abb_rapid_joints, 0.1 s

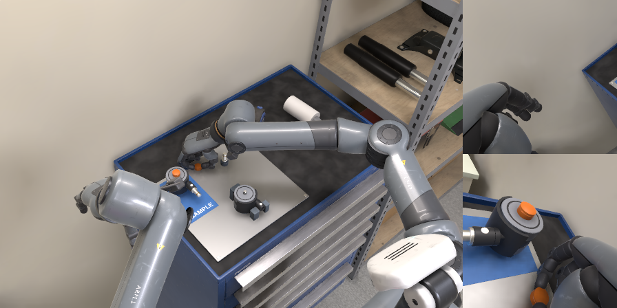R joints 91 52 -87 80 100 -44 4, 716 -90 1, 0 0 -100, 74 67 0, 6, tips 17 29 107, 25 60 109, 6 44 71, -13 40 63. L joints 85 87 -39 116 92 -96 51, 522 243 286, 0 0 -100, -100 0 0, 96, tips 17 13 122, 29 -106 123, 6 -107 125, -18 -107 121. Torso joints 600. Base. Camera -6 448 1100, 48 -44 -76, -64 -76 4
T_ROB_R: MoveAbsJ [90.7,51.6,-87.4,80.0,99.6,-43.6,4.3], vmax, fine, tool0;
T_ROB_R: g_MoveTo 6.1;
T_ROB_R: Set_thumb [17.0,29.2,107.0];
T_ROB_R: Set_index [25.1,59.8,108.8];
T_ROB_R: Set_middle [5.6,43.9,70.7];
T_ROB_R: Set_ring [-13.2,40.5,62.9];
T_ROB_L: MoveAbsJ [84.7,86.5,-38.9,115.7,91.7,-95.7,51.2], vmax, fine, tool0;
T_ROB_L: g_MoveTo 96.0;
T_ROB_L: Set_thumb [16.9,12.7,122.0];
T_ROB_L: Set_index [29.1,-106.0,123.5];
T_ROB_L: Set_middle [5.6,-106.9,124.6];
T_ROB_L: Set_ring [-18.0,-107.0,121.0];
Set_torso [599.6];
Set_base [0.0,0.0,0.0];

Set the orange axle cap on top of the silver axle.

T_ROB_R: MoveAbsJ [91.7,53.6,-86.9,82.5,99.6,-44.7,5.3], vmax, fine, tool0;
T_ROB_R: g_MoveTo 0.0;
T_ROB_R: Set_thumb [18.2,34.4,105.2];
T_ROB_R: Set_index [25.1,53.9,106.3];
T_ROB_R: Set_middle [5.6,43.9,67.7];
T_ROB_R: Set_ring [-13.2,40.5,59.9];
T_ROB_L: MoveAbsJ [84.7,86.6,-38.9,115.8,91.8,-95.7,51.2], vmax, fine, tool0;
Set_base [0.2,0.0,0.0];
